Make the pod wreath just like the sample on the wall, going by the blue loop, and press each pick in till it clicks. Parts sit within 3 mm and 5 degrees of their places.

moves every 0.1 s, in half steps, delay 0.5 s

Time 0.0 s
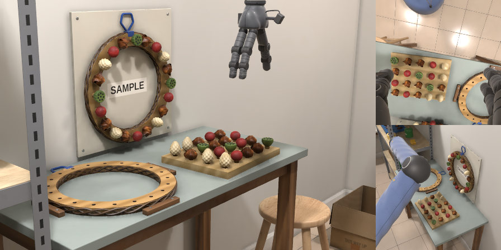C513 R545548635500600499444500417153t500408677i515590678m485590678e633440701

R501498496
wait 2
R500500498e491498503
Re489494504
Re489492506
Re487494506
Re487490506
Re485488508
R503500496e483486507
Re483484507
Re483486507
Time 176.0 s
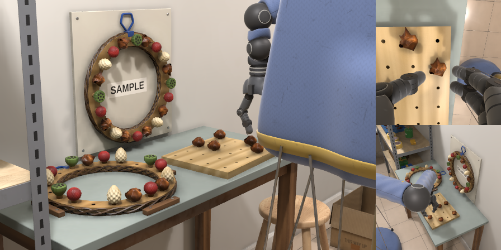C513 R556604674502600498574497433045t500466677i515533678m485533678e645468704

R500554500e512578504
R501542496e512560502
R501524496e508538499
R501508496
hold
hold
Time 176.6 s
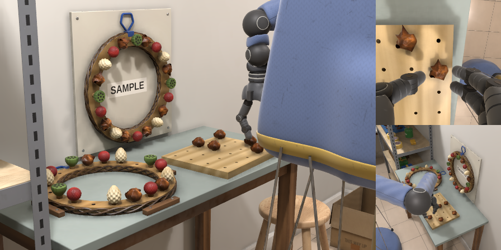C513 R555611674502600498574497433045t500466677i515533678m485533678e645476705

Rt500505500i500495500m500495500
hold
Rt500505500i500495500m500495500
Rt500505500i500495500m500495500
Rt500505500i500495500m500495500
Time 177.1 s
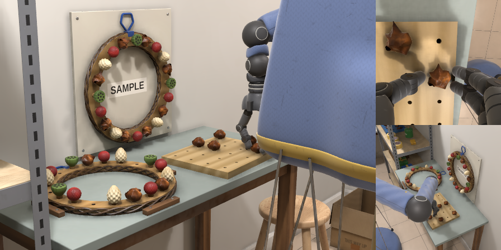C513 R556617674502600498574497433045t500466677i515533678m485533678e646484705

Rt500501500i500499500m500495500
Rt500503499i500498499m500499499
Rt500506498i500496499m500497499
Rt500508497i500495498m500496498
hold
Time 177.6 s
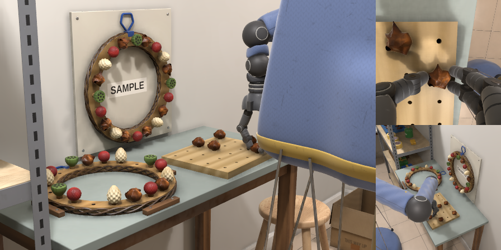C513 R556617674502600498574497433033t500472677i515528678m485527678e646484705

Rt500507498i500494499m500494499
Ri500494499m500494499
hold
Rt500507498
Ri500494498
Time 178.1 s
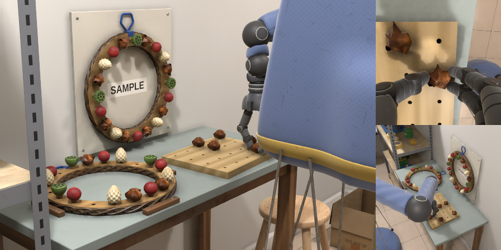C513 R556617674502600498574497433031t500473677i515526678m485526678e646484705

R500492498t500512496i500490497m500491497
R500486498t500515495i500488496m500488496
R500478498
R498474498t500516495
R499470496
R501466496
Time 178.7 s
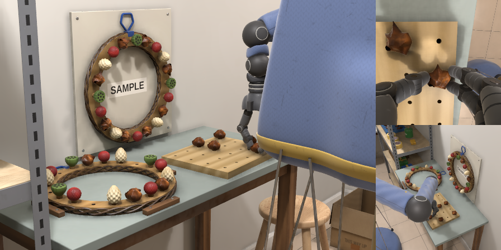C513 R556617674502600498574497433030t500474676i515526678m485526678e646484705

R497456493
R490444488500498500500
R470444473500494498500e469474505
R443458450500488498500e423470514
R420476428500484500500e390474517
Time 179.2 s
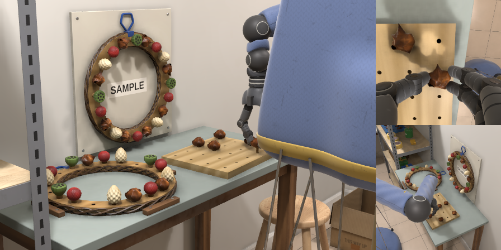C513 R555612674502600498574497433029t500474676i515525678m485525678e648482705

R406490416500480500500e368484515
R401496411500478500500e355492509
R401496411498476502500e358494500
R401498411498474502500e358496491
R403498412498474502500e361500484
